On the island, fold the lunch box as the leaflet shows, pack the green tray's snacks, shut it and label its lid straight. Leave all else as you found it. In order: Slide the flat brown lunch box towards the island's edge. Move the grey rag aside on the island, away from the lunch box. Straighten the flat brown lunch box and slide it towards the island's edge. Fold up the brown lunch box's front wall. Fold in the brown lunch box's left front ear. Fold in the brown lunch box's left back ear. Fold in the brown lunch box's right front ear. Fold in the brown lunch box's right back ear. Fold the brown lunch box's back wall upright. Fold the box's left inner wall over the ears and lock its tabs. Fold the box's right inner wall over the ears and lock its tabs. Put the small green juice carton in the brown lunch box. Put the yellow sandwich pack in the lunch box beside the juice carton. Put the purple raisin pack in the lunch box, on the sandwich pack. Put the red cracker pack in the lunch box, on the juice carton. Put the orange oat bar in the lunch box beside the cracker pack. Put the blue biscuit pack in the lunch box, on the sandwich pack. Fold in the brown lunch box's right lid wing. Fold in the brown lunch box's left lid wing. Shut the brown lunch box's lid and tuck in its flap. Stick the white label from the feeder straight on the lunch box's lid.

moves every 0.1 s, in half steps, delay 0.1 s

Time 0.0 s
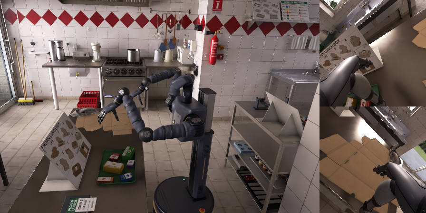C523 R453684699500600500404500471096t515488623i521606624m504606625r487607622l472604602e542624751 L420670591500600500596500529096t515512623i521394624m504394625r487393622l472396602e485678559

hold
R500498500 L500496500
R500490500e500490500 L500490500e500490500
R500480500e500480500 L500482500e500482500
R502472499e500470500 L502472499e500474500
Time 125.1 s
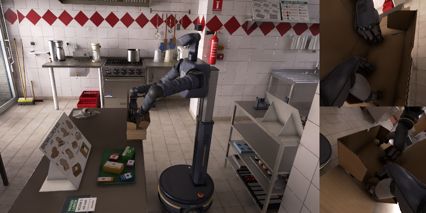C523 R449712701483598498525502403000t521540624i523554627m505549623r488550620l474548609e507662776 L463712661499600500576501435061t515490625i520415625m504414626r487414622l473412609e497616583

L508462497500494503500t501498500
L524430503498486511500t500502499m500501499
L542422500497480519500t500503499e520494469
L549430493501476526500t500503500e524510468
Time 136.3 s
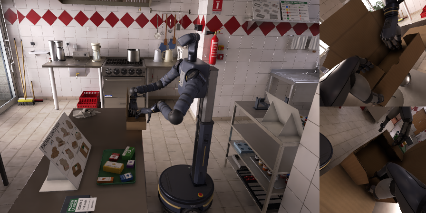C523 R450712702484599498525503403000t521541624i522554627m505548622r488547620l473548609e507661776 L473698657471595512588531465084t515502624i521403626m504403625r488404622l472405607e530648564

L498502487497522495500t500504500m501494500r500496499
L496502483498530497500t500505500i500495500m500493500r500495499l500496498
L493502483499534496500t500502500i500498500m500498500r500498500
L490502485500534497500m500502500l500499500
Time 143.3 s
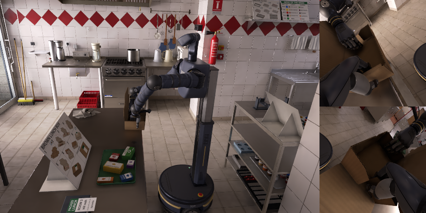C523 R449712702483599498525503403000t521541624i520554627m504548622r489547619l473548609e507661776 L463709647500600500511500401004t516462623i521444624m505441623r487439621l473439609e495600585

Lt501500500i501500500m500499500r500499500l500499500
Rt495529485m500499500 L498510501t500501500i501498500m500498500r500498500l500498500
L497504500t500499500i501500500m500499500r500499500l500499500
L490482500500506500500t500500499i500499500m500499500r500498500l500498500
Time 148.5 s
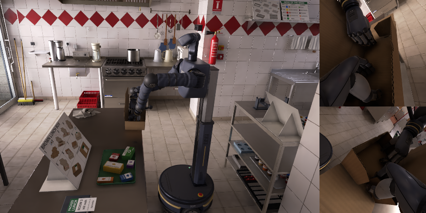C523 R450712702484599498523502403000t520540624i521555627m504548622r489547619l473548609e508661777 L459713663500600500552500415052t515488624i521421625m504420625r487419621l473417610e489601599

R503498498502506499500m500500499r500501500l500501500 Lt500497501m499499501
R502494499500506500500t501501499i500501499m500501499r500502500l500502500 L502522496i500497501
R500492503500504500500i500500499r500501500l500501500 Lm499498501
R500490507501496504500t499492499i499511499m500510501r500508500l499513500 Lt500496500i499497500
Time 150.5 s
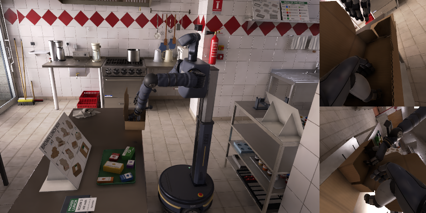C523 R460690714451586484504483401047t515516624i521577625m504578625r488578621l472580609e535648804 L459713663499600500552500415052t515487624i521420625m504419625r487419621l473417610e489601598

R529520521472524510500t500498500i500502500m500501500r500502500l500501500
R529524521472524510500t500499500m500501500r500501500l500501500 Li499495500
R528526519472522510500t500498500i500502500m500502500r500502500l500502500e558486513
R523528518476520507500t500499500r500501500 Lm501501501
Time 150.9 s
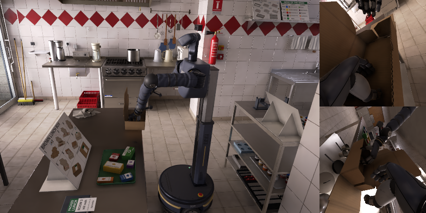C523 R467693719442578475490463408050t515514624i521579625m504579625r488580621l473581609e549643809 L459713663499600501552501415052t515487624i521420626m504419626r487419621l473417610e489601598

R517526517480518507500 Lm501501501
R519526516483518507500t500499500i500501500m500501500r500501500l500501500e622578430 Lt501494500
R524532520479520508500e628578401 Lm501500500
R527538520475522510500t500498500i500502500m500502500r500502500l500502500
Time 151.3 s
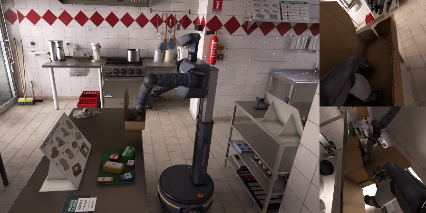C523 R472698722435570472480448417052t515513624i521580625m504581625r488581621l473583609e574659794 L459713663499600500552501415054t515488624i520418626m504420626r487419621l473417610e489601598

R528542522475524510500l500501500 Lt500493499i500498499
R529544521475524510500t500498500i500502500m500502500r500502500l500501500 Lm499500500
R527546520472524510500l500501500 Li501499500
R524548520472526510500t500498500i500501500m500501500 Li501500501
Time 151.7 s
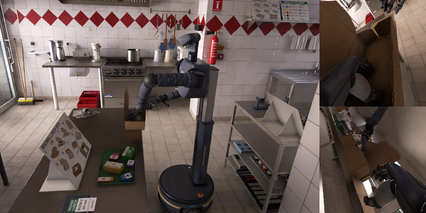C523 R479706728425559471471431434056t515511624i521583625m504583625r488583621l473585609e595670764 L459713663499600500552500415054t515487624i520417625m505419625r487419621l473417610e489601599

R521548519472526510500i500501500m500501500r500501500l500501500 Lt500493500i501501501
R521546519472524510500i500501500m500501500r500501500l500501500
R519546521472522510500i500501500m500501500r500501500e495514433 Li501502500m500501501
R517546520474522508500t500499500i500501500m500501500r500501500l500501500e489512456
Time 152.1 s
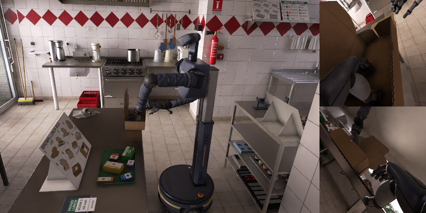C523 R484715732416547475467417456059t515510624i521584625m504584625r488584621l472586609e597674744 L459713663499600500552501415054t515487624i521417625m504419625r487419621l473417610e489601598

R515544519474524508500i500501500m500501500r500501500e484512477 Li501503500
R514544517472524510500t500498500i500501500m500501500r500502500l500501500e480512489 Lt499492500
R510546518472524510500i500501500m500501500r500501500e472516495
R503546518474522508500e464522486 Li501503501
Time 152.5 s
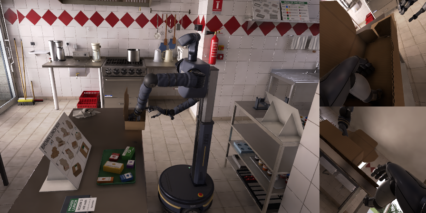C523 R488724737408536481468407480061t515509624i521585625m504585625r487586621l472588609e592677740 L458713663499600500552501415054t516488624i521418625m504420625r487419621l473417610e489601599

R485538513480516507500e455524478 Lt499491501m499500501
R465528505488510504500 Lt499491500i501503500
R450518501494506502500 Lm499499501
R444510500 Li500503500
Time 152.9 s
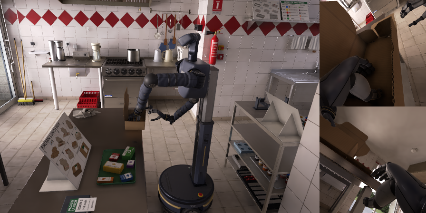C523 R484731739405529487471404496062t515508624i521585625m504585625r487586621l472588609e582682736 L459713663499600500552500415052t515487625i522419626m504420626r487419621l473417610e489601599

R446502499
R454496500
R473486500 Lt499491499m500499500
R487474499i500501500m500501500r500501500l500501500e518494505
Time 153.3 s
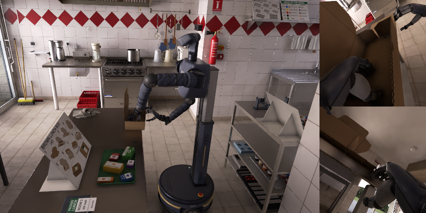C523 R475731739405529488472404496062t515508624i521585625m504585625r487586621l472588609e577684736 L459713663499600500552501415052t515487625i522420626m503420626r487419621l473417610e489601598

R496460498e535488505 Li499502499m501498500
R498448497t500497500i500504500m500504500r500503500e542484500
R498446494500500497500i500503500m500505500r500503500e542482497
R499450491500500493500t500497500i500503500m500506500r500503500l500502500e543482499
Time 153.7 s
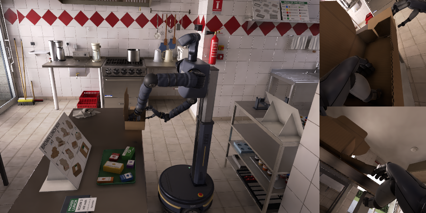C523 R474721739405529488471404496065t515507624i521588625m504587625r487588621l472589609e585681737 L459713663500600500552500415052t515487624i521420625m504419625r487419621l473417610e489601599

R497452485501500487500t500496500i500504500m500507500r500504500l500504499e546478502
R496452481502500482500i500505500m500503500l500504499e549474507
R496452476502500479500t500495500i500508500m500503500r500505500l500504498e547474511 Li500502501
R495454472504500478500i500508499l500503499e541474510
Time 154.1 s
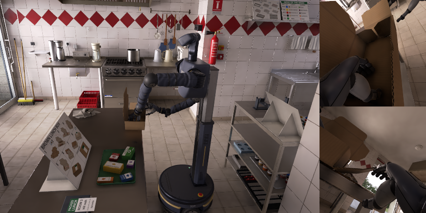C523 R474711735409540488460408495074t515503624i521591626m504593625r487592621l472593608e595675738 L459713663500600500552500415052t515487624i521420625m504419625r487419621l473417610e489601599

R494456467504500478500t500495500i500509499m500504500r500505500l500505498e536476509
R496458463502500479500t500496500i500508499r500504500e529480509
R497462461502500479500t500495500i500508499m500505500r500505500l499505498 Li500501500m500500501
R495466457504500478500t500496500 Lt500492500
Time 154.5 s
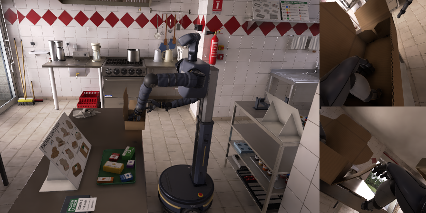C523 R474702728417554489446416493088t514497624i521602625m504597625r487598622l473598606e601671740 L459713663499600500552501415051t515486624i521421625m504419625r487419621l473417610e489601598

R494470453504500478500t501495500i500505499m500505500r500504500l500504498
R494472450502500479500m500504500r500504500
R495476447501500477500t500496499i501504498m500505500r500505500l500504498 Li500500501
R494482450502500479500i501502499e491508504
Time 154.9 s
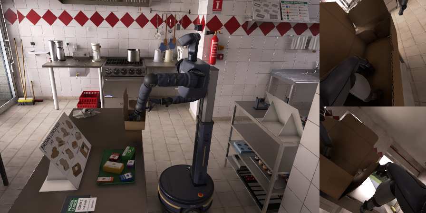C523 R474696719425566491435425492096t515491624i521607624m504602625r487603622l472601604e603670739 L459713663499600500552500415051t515487625i521421625m504419625r487419621l473417610e489601599

R495490469502500486500i501501499e491506509
Ri501499500e496502505 Li500499500
Ri500497501
Ri500496502 L502524499499500498500i500499499
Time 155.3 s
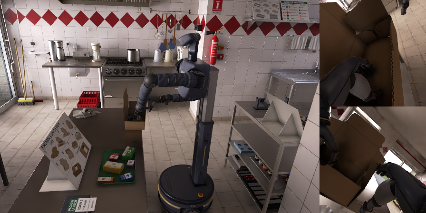C523 R475694713433573492427432491096t515489623i521607623m504605625r487606622l472604603e601671739 L459713663499600500552501415051t515486625i521421626m504419626r487419621l473417610e489601598

R494502499500496500500i500493502
R492498499501484504500i500492502 Lt500493499
R487492499499470508500i500495502r500498500l500499501e462506627
R484494499497464507500t500502501i501499501m500498500e441498653
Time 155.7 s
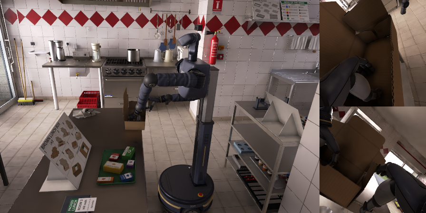C523 R474693712432572486430430485096t515489623i520600625m504605625r487606622l472604603e597672753 L459713663499600500552500415051t515486624i521420625m504419625r487419621l473417610e489601599

R483498497496462505500t500503501m500496500r500496500l500498501e428488645 Lm499501501
R482502495498462504500t500505501i501498500m500498500r500498500e423480627 Li500499501
R483502493500462503500t500514503i500494500m500496500r500496500l500497501 L502522496t501493500
R481504491500462500500t501523504i500490501m500494501l500498501
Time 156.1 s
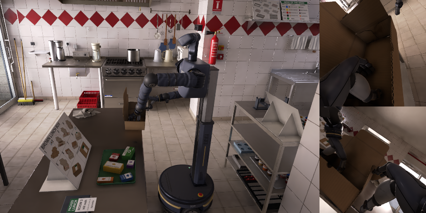C523 R472692711435568466440427468091t515493625i520595627m504603625r487602622l472601604e581668780 L459713663499600500552500415051t514487624i521421625m504420625r487419621l473417610e489601598

R480506489500462497500t501523503i500490500m500493501r500496500l500497502
R479508490502462496500t501523501i501491499m500493501
R478510489504462495500t500513499m500496500r500496500l500497502e403462560 Li501498500
R478510486507462493500t500510499i501493499m500496500e401460550
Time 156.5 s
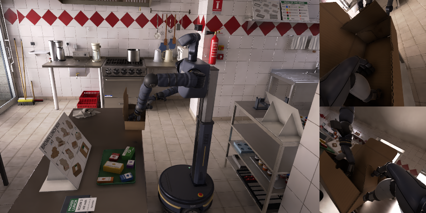C523 R469692708448569450450428452052t516521628i520584628m504594626r487598622l472598606e561661796 L459713663499600500552501415051t514486624i521421626m504420625r487419621l473417610e489601598

R480510485513464491500t501511496i500491498m500495499r500496500l500497502e396452546
R480510482516468489500t501507498i500494499r500495500l500496502e390446538 Lt502494500i500497500
R478512479518470487500t502504498r500495500l500495502e389444526
R478512476520474486500t501499499i501502500e393442514
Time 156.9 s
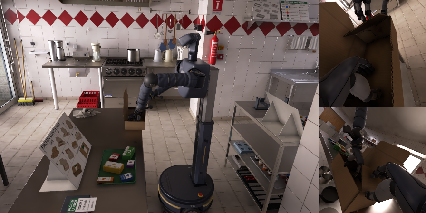C523 R467694706466577446460436434045t514523626i520578626m504589625r487592622l472593608e539649804 L459713663499600500552500415051t514487624i521421625m504420625r487419621l473417610e489601598

R480512478521478488500t502499498i501499499m500493500r500490500l500496501 Lm500499500
R482514478522482487500t502489499i501507499m500496500r500495500l499498500
R483512480524484488500t501486499i500511500m500501500r500501500l500499500e415450491
R483512483525484490500t502490499i500509500m500501500r500501500l500499500e432468484 Li501497501m500500501
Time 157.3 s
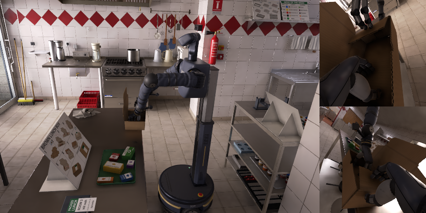C523 R464697703481588456466452419054t514514625i521581625m504584625r487585622l472589609e519636805 L459713663499600500552500415051t514486624i521420625m504419625r487419621l473417610e489601599

R484516487519478492500i500506500m500501500r500501500l501500500e453494479
R483518493515472494500t500502500i500501500r500498500l500498500 Lt502495501m500500501
R484518494515470494500t500508500i500496500m500499500
R484520494518474495500t500515500i500492500m500497500r500496500l500496500 Li500497500
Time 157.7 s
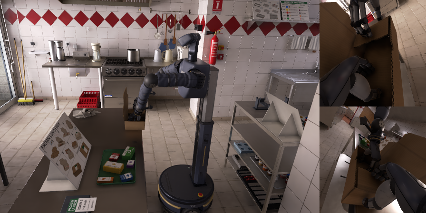C523 R462699702491593466477464409065t515507624i521588625m504586625r487586622l473588609e512636801 L459713663499600500552501415051t515485624i521420626m504419626r487419621l473417610e489601598

R487524495521484495500t501524497i500487499m500493499 Lt502496500
R490524497524490496500r500495500l500496500
R492522496520494498500t500515498i500492500m500492500r500495500l500496500
R492522496516494499500t499513498i500494500m500493500r500495500l500495500
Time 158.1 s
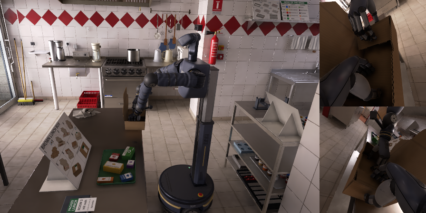C523 R461704703498598482490482402045t517520623i521578625m504581624r487581622l473583609e504636795 L459713663499600500552500415051t515486625i521420626m504420625r487419621l473417610e489601599

R492522496513496498500t499515497i500491499m500492499r500494500l500494500 Lt503496499
R493520497512496499500t500518496i500492498m500493499r500494500l500493500 Li500497500
R493516497509496499500t500518496i500492498r500494500 Lt503497499
R493512497507496500500t500518496i500493499m500495500r500496500l500496500
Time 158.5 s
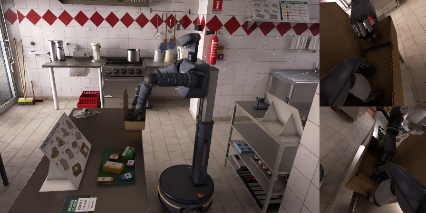C523 R460707704499600492493492401031t516525623i521570624m504573624r487573622l473575609e501636793 L459713663499600500552501415051t515486624i521420625m504420625r487419621l473417610e489601598

R493514497507496500500t500518496i500493499r500497500 Lt503496500
R495514496509498499500t500519496i500492499m500495500r500497500l500497500 Li499496500
R495512496510498498500t500519494i499492498m500495499r500497500l500497500 Lt503496501
R494510495509496499500t500519494i499492498m501495499r500496500l500496500
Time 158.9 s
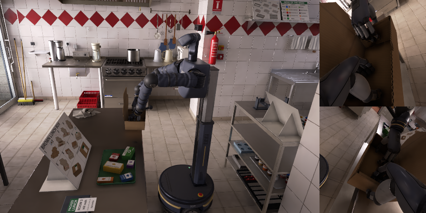C523 R460708705500600499495499400021t516531622i521566624m504568624r487569622l473571609e499635791 L459713663499600500552501415052t515487624i521420625m504420625r487419621l473417610e489601598

R493508500503494500500t500521493i499490498m501494499r500496500l500496500
R492506506496496501500t500522493r500496499
R490504507t500523491i500488497m500493498r500495498
R490500507t500524491i500485496m500491498r501494498l500498500 Li500500501
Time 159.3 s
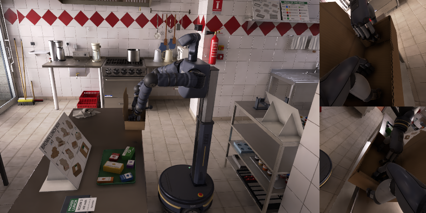C523 R460708706500600500499500400019t517533623i520566624m504567624r487568622l473567609e499635791 L459713663499600500552500415052t515486624i520417625m504419625r487419621l473417610e489601599

R492498506500500500500t500524490i500484495m500490497 Lt503497500
R492496506t500525490i499483495m500489497l500498500 Li501501500
R493494505 Lt502498500i501502500m500501500
R495492503
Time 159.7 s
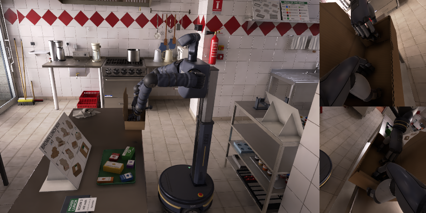C523 R459707706500600500500500400017t517535623i521566625m504567625r488567622l473565609e499635792 L458713663499600500552501415052t516485624i521417626m504419625r487419621l473417610e489601598

Rt500525489i500482494m501488496l499498500 Lt501499501i500503500m499501500
R496490501 Li500503500
R496492498t500524489m501490496r500496499l500497500 Li500503500
Lt500498500i500503500
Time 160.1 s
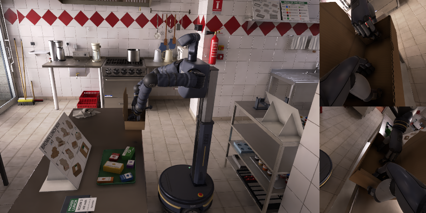C523 R459707707500600500499500400004t516540622i521559623m505560623r488562620l472563609e499634792 L458712663499600500552501415052t516487625i521418625m504421625r487419621l473417610e489601598

Li500503500
Rt501523490i499488496m500493498 Lm500499500
Rl500499500 Li500504501
Rt501524489i499487495m500492497 Lt500497500m500498501
Ri500486495m500491497r500498500
Rt501525488l500498500 Li501504500
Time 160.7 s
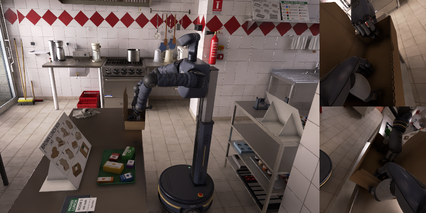C523 R459707707500600500499500400004t516540623i520558624m505560624r488562620l472562609e499634792 L458712663499600501553501415053t516487625i521419626m504420625r487419621l473417610e489601598

Lt499497500m501500500
R496502498
R496510498t501526488r500498499l501498499
R498514497
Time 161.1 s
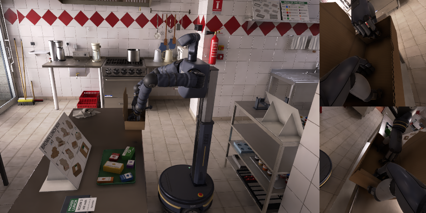C523 R459707707500600500499500400004t516539623i522558624m505559625r488561621l472561609e499635792 L458713663499600500553501415052t515487624i521420626m504420625r487419621l473417610e489601599

R498518497
R498524497
R497528500t501527487l500499500
R497528500t503529486i498487495m500493497r500499500
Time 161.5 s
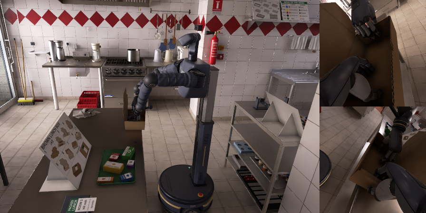C523 R459708707499600499499499400004t516539623i522557624m505558624r488560620l473560609e499635792 L458713663499600500553501415051t515486624i521420626m504420625r487419621l473417610e489601599

Lt500498500
Lm499500500
Li500504500
Li500504499
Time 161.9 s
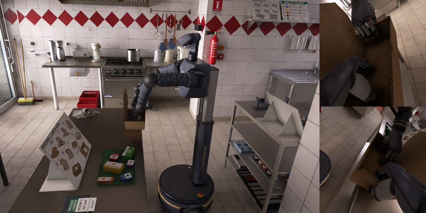C523 R459708707499600499499499400004t516539623i520557624m504558624r488560620l473561609e499635792 L459713663499600500553501415051t514486624i521420626m504420625r487419621l473417610e489601599

hold
Lt501499500
R496524498 L502520496m501500500
R496516498 L501514494t502500500i501500500
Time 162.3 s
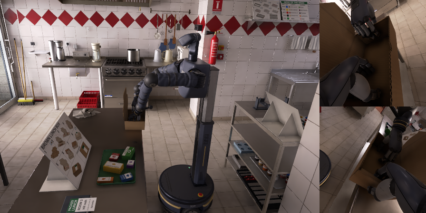C523 R459708707499600499499499400004t516539623i520557624m504558624r488560620l473561609e499635792 L459713663499600500553500415049t514485624i521423625m503419625r487419621l473417610e489601599

R494510495 L497510492
R479510483e483500483 L486508483i500499501
R466510472502498499500 L475508471502498499500m500501501
R461510469502496499500 L470508467502496499500t500501501i500498501
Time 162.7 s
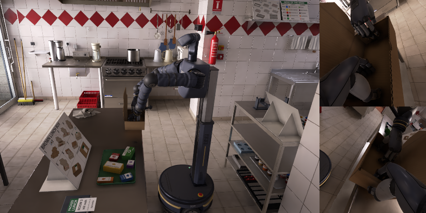C523 R456708705500600500500500400004t516539623i520557624m504559624r488561621l472561609e496635789 L457713661500600500553500415049t516486624i521423625m504419625r487419621l473417610e490602596

R461510469 L469508466499496498500i500497501
R462512470500498500500 L468510469i500496500
R462512470500498500500 L467510470500496500500
R461510469500496500500 L467510467t499501500i500496500
